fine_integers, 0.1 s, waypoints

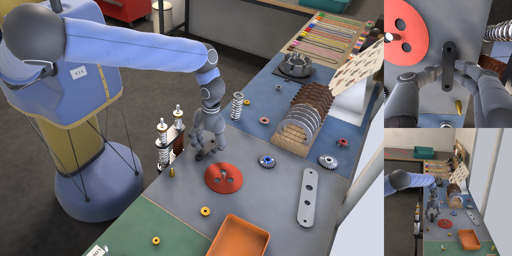R 767 -24 25, 0 0 -100, -100 2 0, 23, tips 0 -23 176, 15 23 178, -15 23 178. Base. Camera 1088 -664 782, -38 63 -68, 84 54 3
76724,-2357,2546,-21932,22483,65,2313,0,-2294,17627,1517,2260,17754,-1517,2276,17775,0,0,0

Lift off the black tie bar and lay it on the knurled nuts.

76719,-2343,2622,-21944,22522,95,864,0,-1334,17227,1517,1463,17497,-1517,1467,17547,-45,13,-5
